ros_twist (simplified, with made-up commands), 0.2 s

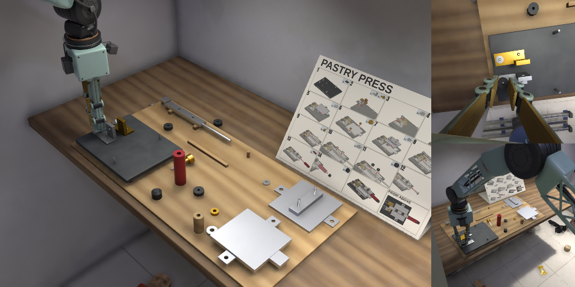R 945 177 72, 0 1 -100, -28 -96 -1, 26. Base. Camera 382 -864 844, 56 57 -60, 71 -70 0

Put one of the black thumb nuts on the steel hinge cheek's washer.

twist: {linear: {x: -0.002, y: -0.004, z: 0.000}, angular: {x: -0.01, y: 0.01, z: -1.52}}
gripper: {position: 0.017}
cmd_vel: {linear: {x: 0.000, y: 0.000}, angular: {z: 0.00}}
